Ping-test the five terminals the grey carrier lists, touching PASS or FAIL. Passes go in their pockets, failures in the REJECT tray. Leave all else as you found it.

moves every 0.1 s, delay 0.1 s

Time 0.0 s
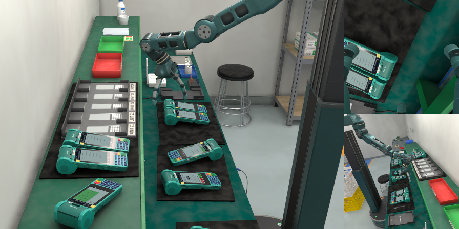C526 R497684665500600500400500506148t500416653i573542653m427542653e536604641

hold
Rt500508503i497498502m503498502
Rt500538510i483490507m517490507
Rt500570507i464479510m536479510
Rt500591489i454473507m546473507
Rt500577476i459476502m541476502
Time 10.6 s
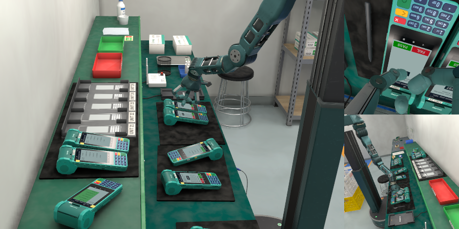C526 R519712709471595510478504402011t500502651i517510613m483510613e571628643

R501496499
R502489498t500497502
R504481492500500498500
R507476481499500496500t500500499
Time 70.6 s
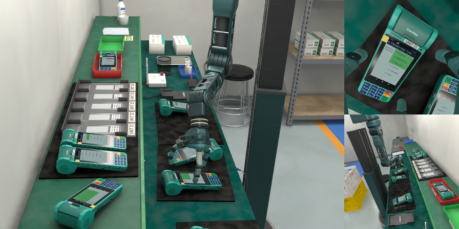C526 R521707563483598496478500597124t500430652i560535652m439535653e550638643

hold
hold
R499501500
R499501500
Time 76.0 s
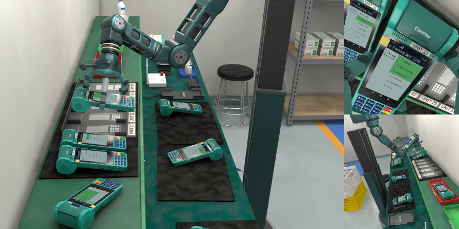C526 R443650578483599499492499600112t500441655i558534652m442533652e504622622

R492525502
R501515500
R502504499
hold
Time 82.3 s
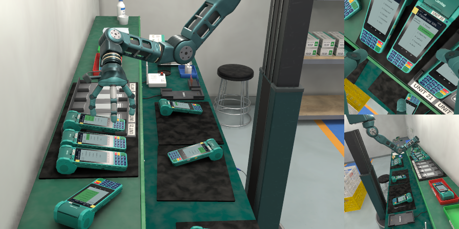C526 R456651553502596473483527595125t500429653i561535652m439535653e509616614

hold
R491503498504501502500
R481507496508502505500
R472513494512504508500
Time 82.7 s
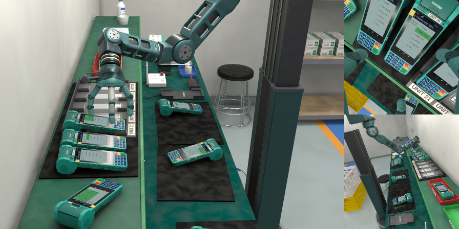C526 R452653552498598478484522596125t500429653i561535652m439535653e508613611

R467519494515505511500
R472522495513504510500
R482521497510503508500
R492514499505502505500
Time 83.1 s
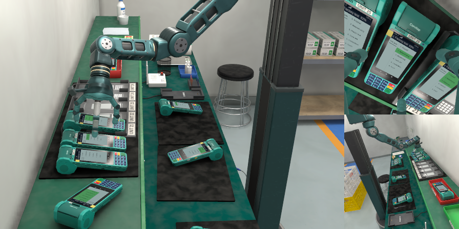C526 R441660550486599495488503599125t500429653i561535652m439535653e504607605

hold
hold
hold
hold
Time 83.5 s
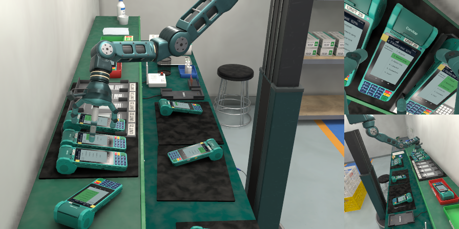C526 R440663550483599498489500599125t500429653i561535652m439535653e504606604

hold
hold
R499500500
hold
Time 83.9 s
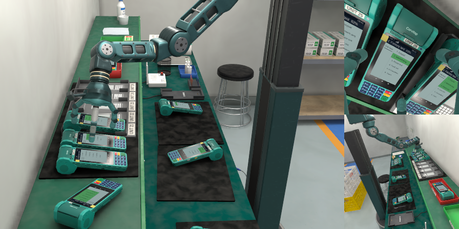C526 R440663550483599498489500599125t500429653i561535652m439535653e504605604

R500500500
hold
hold
R499507499501500500500
R499514499
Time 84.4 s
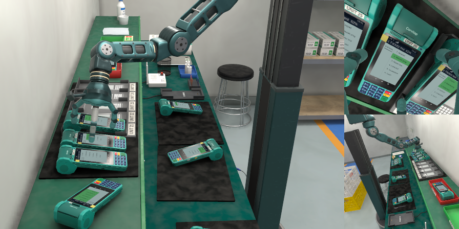C526 R440663550483599498489500599125t500429653i561535652m439535653e504605604

R500518499
R500517500
R500515500
R500512500
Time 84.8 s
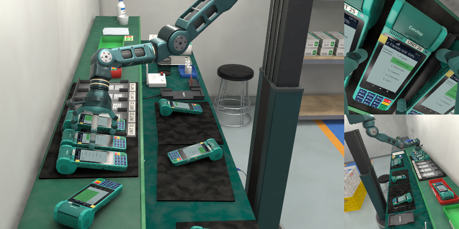C526 R440670550483599499489499599125t500429653i561535652m439535653e503603603

R500508500
hold
R500501500
hold
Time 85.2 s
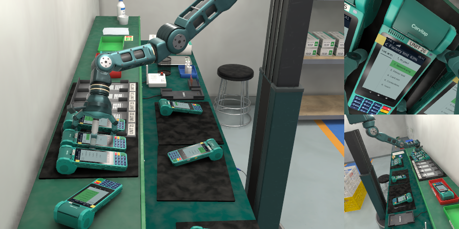C526 R439673550483599498489500599125t500430653i561535652m439535653e502603602

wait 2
Rt500518501i495497500m505497500
Rt500526502
Rt500526501
Rt500526499
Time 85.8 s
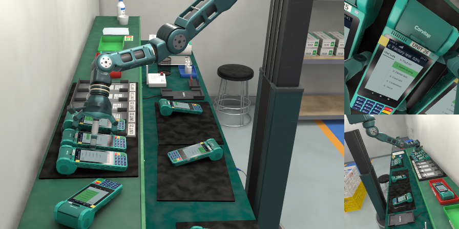C526 R439673550483599498489500599114t500440655i558534652m441534652e502603602

Rt500526499i496498501m505497500
Rt500527499i494497501m508495500
Rt500528498i492495501m510495500
Ri490494501m511493500
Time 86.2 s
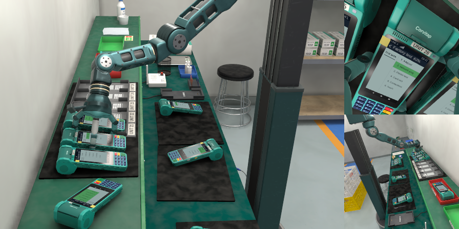C526 R439673550483598498489500599113t500441656i559534652m441534652e502603603

R500501499501499500500t500529498i489493501m513492501
hold
hold
hold
R500490499
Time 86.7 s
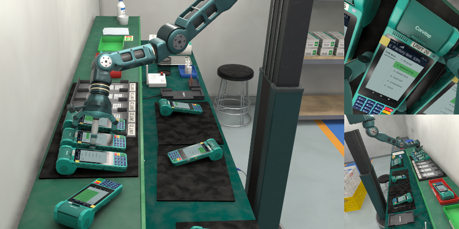C526 R439673550483598498489500599113t500441656i558534652m442534652e502603603

R500477499
R499462501500500500500
R498454507
R495454522499498499500
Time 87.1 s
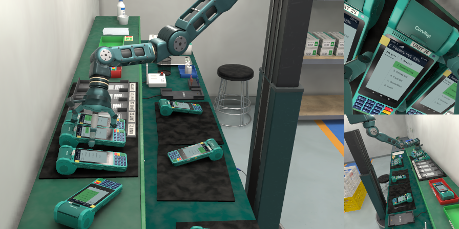C526 R439665550483599498488500599113t500441656i558534652m442534652e503605603

R491459537499497498500
R488470549500497499500
R487479555
R489488558501499499500
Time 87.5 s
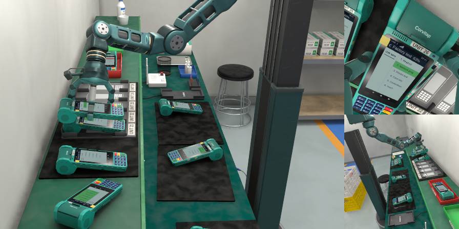C526 R435648566484599497484500599113t500441656i558534652m442534652e500607613

R491493559
R493497559
R493499560
R493499560500501500500
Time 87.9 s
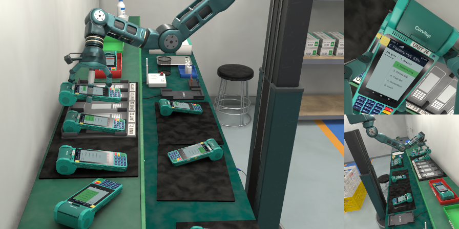C526 R431646591485599497484500599113t500441656i558534652m442534652e498609626

R494500560
R495499560500501500500
R496498560501502500500
R497497560
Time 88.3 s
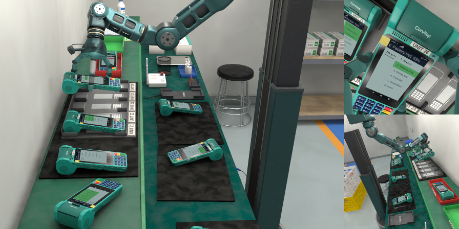C526 R428646614485599497485500599113t500441656i558534652m442534652e497609636

R498498559500502501500
R499498559
R499499559500503501500
R500502560
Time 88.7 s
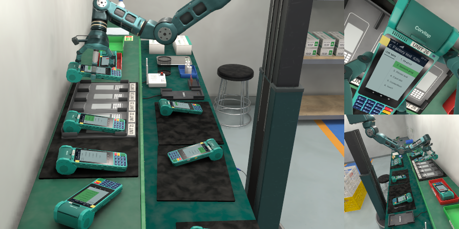C526 R427646639484599498487500599113t500441656i558534652m442534652e497608649

R502508559500503500500
R504516555500503500500
R505523550
R506528535500501501500
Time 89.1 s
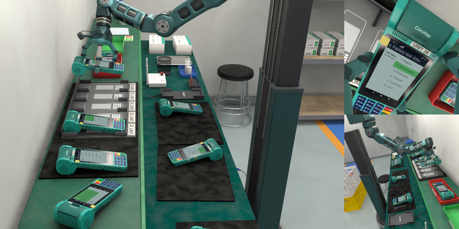C526 R427651667483599498492500600113t500441656i558534652m442534652e497603664

R505527520
R503517507
R501504502
hold
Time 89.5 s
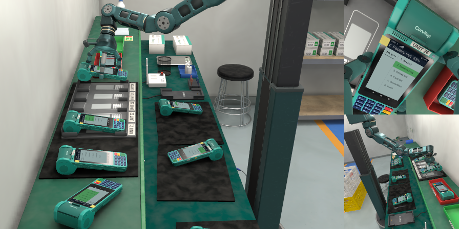C526 R429661675483598498492500600113t500441656i558534652m442534652e498603667

hold
hold
hold
hold
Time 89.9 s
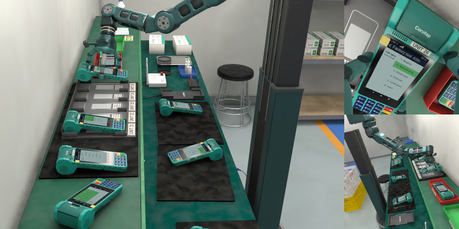C526 R429661675482598498492500600113t500441656i558534652m442534652e498603667

hold
hold
R501504500499501500500
R502511500497501500500
R502515500
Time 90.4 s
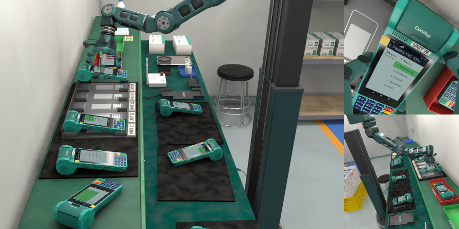C526 R429662675483598498493501600113t500441656i558534652m442534652e498603667

R500514500
R500512500
R501509499
R501506500
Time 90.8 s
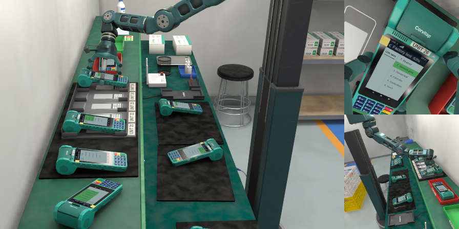C526 R429669675483598496493503600113t500441656i558534652m442534652e498602668

R501505500
R500502500
R500501500
hold
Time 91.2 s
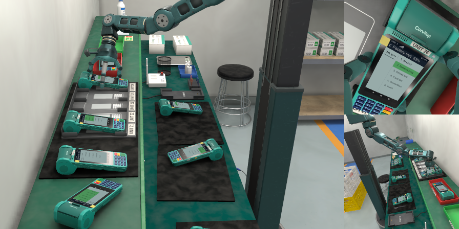C526 R429671675483598496493503600113t500441656i558534652m442534652e497601668

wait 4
R501500500
hold
hold
R501501500t500515500i499500500m501499500
Rt500499500m500500501
R500500501i501500500m499500500
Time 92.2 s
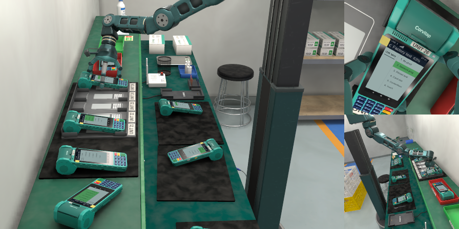C526 R429671675482598496493503600114t500440656i559534652m441534652e497601668

R500500501t500499500i501501500m499501500
R500500501t500499500i502501500m498501500
Rt500499500i503502500m497502500
Rt500498500i504502500m496502499
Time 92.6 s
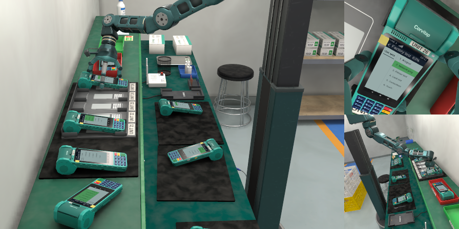C526 R429671675483598496493503600119t500437656i561535652m439535652e497600669

Ri501501500m498501499
Rm499500500
Rt500496499m501500501
R500498500t500495498
R500492500t500496497
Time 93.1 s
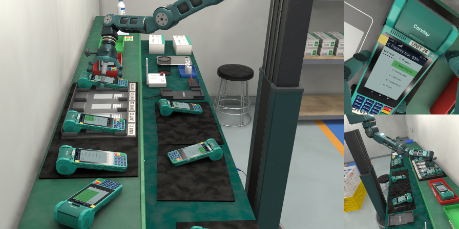C526 R429671676483598496493503600124t500433655i562536652m437536652e497600669

R500485501t500497498m501499500
R501479500
R502477499
R504478495502502500500
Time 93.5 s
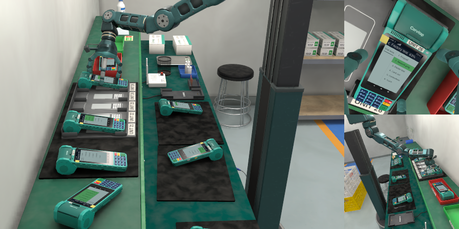C526 R429665676482598496493503600125t500430653i562536652m439535652e498602668

R507480492503504501500i499500500
R512480487504506502500
R517480484503507504500
R522482481503508505500
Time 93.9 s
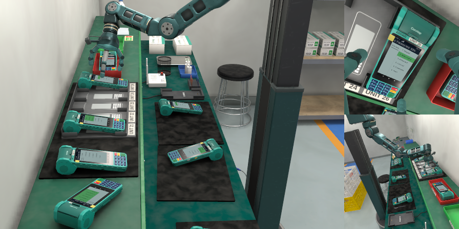C526 R432656673481598501499499600125t500429653i561535652m439535652e503610664

R527484479502508506500
R533488476501508507500
R540492473500507507500
R547497470500506506500
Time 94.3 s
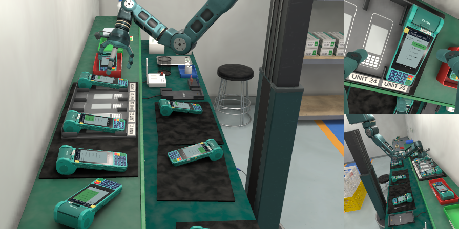C526 R446649663471596507512496599125t500429653i561535652m439535652e521627654

R551501468500504505500
R554505468
R554509469
R553512471499499498500
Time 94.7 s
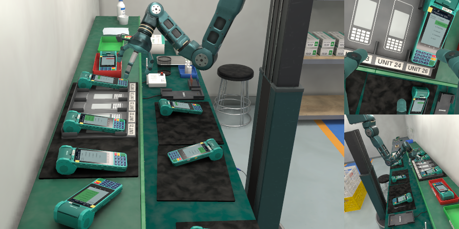C526 R468650650466594509517497598125t500429653i561535652m439535652e543636645

R553515472500497496500
R551520472500495493500
R549525472500494491500
R544531472499492489500
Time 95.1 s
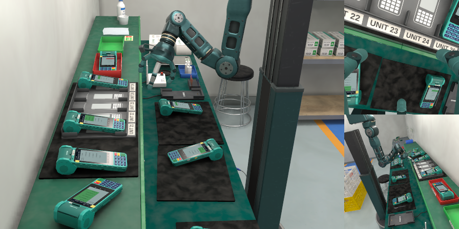C526 R490658638472596507512496599125t500429653i561535652m439535652e564638638

R540537472499491487500
R535542473499489486500
R531546474499488486500
R529548475499488486500
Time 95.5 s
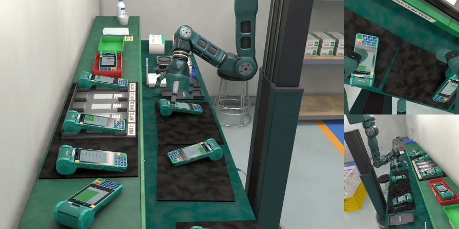C526 R508674626490599504497496600125t500429653i561535652m439535652e576637639

R527549475499488487500
R526550474499488488500
R525549475499489489500
R522544479500491490500
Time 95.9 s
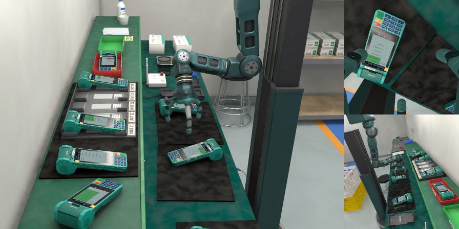C526 R519693616506600504481497598125t500429653i561535652m439535652e577637641

R517535485500493493500
R509520492500496496500
R503507497
hold
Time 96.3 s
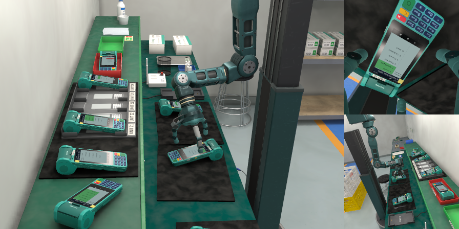C526 R526708610517598506470499595125t500429653i561535652m439535652e573638642

hold
hold
hold
R499499500
hold
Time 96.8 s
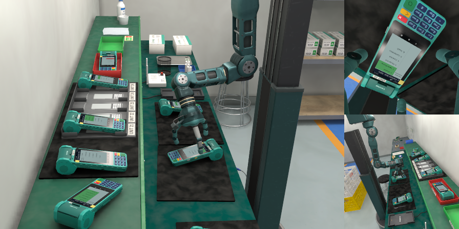C526 R526708610517598506470500595125t500429653i561535652m439535652e573638642

hold
hold
R500507500
R500514501
R500517501
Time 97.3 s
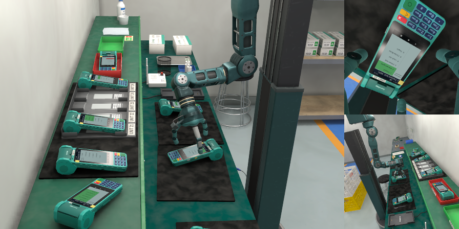C526 R526709610517598506470500595125t500429653i561535652m439535652e573638642

R500517500
R500515500499500501500
R501512500
R501508499
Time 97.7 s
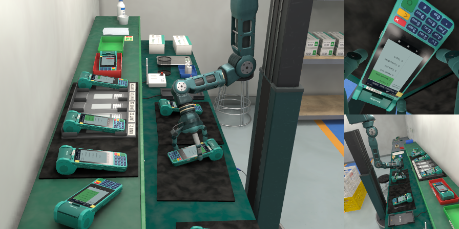C526 R526716610516599505470500595125t500429653i561535652m439535652e571638642

R500504499
R500501499
hold
hold
hold
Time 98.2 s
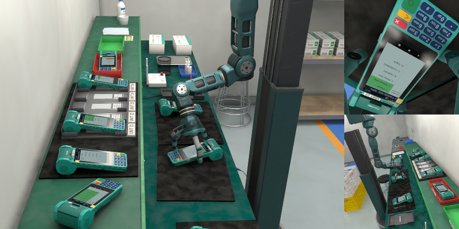C526 R526718610516599505470500595125t500429653i561535652m439535652e571638642

hold
Rt500509499i495497500m505497500
Rt500527502
Rt500526501
Rt500526500i497498501m504498501
Rt500526499i494497501m506496501
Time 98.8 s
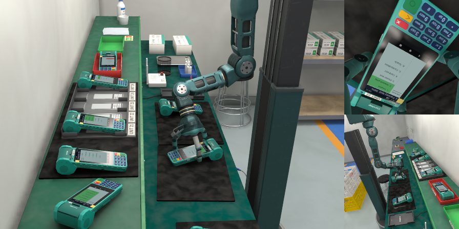C526 R526718609516599504470501595114t500441655i559534652m441534652e571638642

Ri492495501m509495501
Rt500528498i490494501m511494501
Ri488493501m513492502
Ri486492501m515491502
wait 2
R500488500501497501500
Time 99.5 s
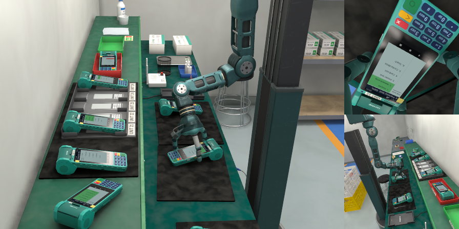C526 R526718609516599504470501595112t500441655i558533652m442534653e571638642

R501475499501494502500
R502468496501487505500
R503466494502480507500
R504468494502476508500
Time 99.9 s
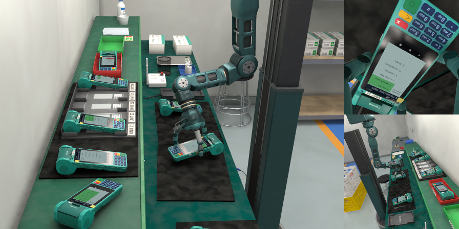C526 R527710609512599506461499592112t500441656i558533652m442534653e573638643

R505472495502475509500
R505476496502475510500
R505477497502475510500
R505480498502475510500
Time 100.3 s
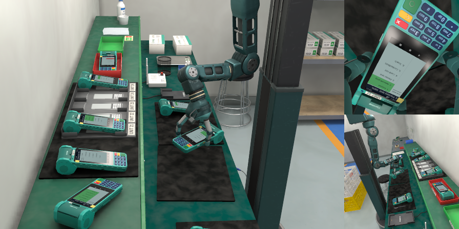C526 R528697607493599511428487569112t500441656i558533652m442534653e576637649

R504482499502476510500
R504485500502476510500
R503487500502475510500
R503490501503475509500
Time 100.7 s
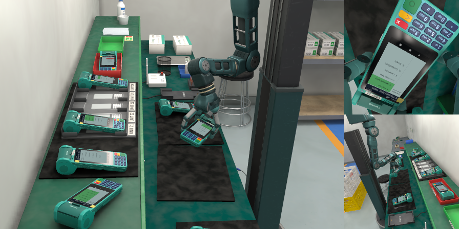C526 R530690606474596508412473538112t500441656i558533652m442534653e577636654

R502492502503476509500
R501494503503476509500
R500495504504475508500
R499495504504475508500
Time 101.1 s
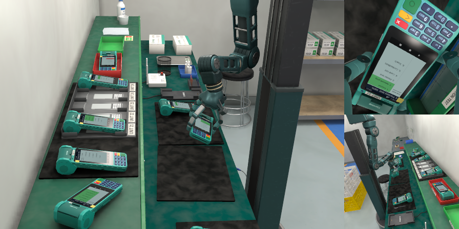C526 R530687607461592500408461508112t500441656i558533652m442534653e578635659

R499496504505475508500
R499497503505475507500
R498497503506476507500
R497496503506475507500
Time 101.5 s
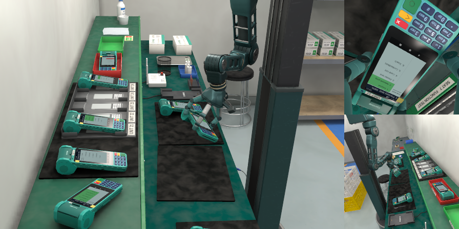C526 R529685608451587488420451467112t500441656i558533652m442533653e578633665

R496495503506475507500
R495494503507475507500
R494492502507476507500
R493490502508476507500
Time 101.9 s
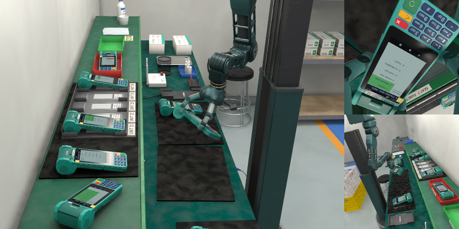C526 R527683609449583477444448436112t500441656i558533652m442533653e578631669

R492488501508476507500
R489484500509476508500
R486481499510476508500
R483476499511477509500
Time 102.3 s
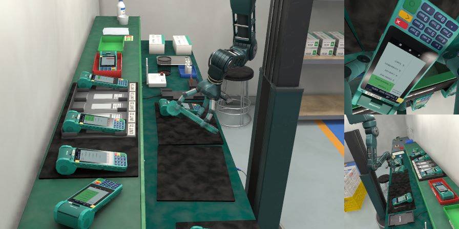C526 R523678609449580469476452415112t500441656i558533652m442533653e578631670

R480473499511479509500
R477471499512482509500
R475470500513484509500
R472471500514487507500
